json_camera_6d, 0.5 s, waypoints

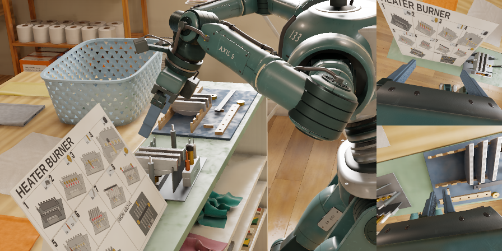R -6 -104 1878, 5 92 40, 28 -39 88, 17. L -66 -14 1238, -41 79 47, 25 -39 88, 110. Base. Camera 792, -5 -92 -40
{"right": {"position": [-0.006, -0.104, 1.878], "rotation": [-0.958, -0.069, 0.278, 0.282, -0.392, 0.875], "gripper": 0.017}, "left": {"position": [-0.066, -0.014, 1.238], "rotation": [-0.878, -0.478, 0.035, 0.250, -0.394, 0.885], "gripper": 0.110}, "base": [0.000, 0.000, 0.000]}

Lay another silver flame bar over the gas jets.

{"right": {"position": [0.011, -0.108, 1.985], "rotation": [-0.954, -0.075, 0.291, 0.297, -0.396, 0.869], "gripper": 0.017}, "left": {"position": [-0.066, -0.014, 1.239], "rotation": [-0.878, -0.477, 0.036, 0.250, -0.394, 0.885], "gripper": 0.110}, "base": [0.000, 0.000, 0.000]}
